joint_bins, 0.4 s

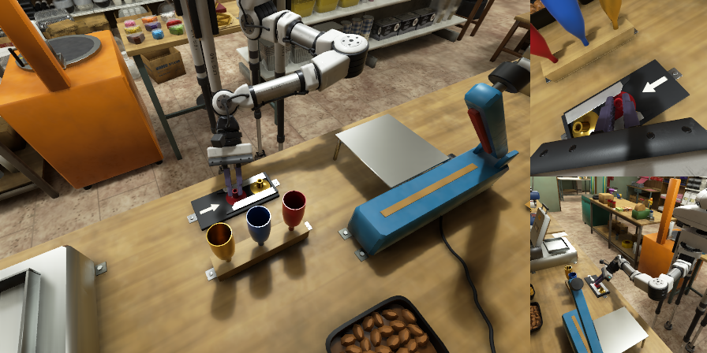R joints -21 89 99 121 139 78 -87, 702 -314 38, 64 -25 -73, -35 -94 0, 15. Torso joints 638. Base. Camera 1094 -413 572, -57 28 -77, 46 88 -3

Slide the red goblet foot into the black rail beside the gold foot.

119 129 128 135 128 126 130 1 128 128 128 128
